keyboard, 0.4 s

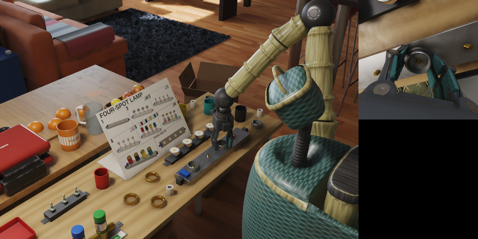R 181 1074 1488, 0 100 0, 97 0 25, 54. Base. Camera 1120, 0 54 84, 100 1 0

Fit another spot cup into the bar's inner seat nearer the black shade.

> z15
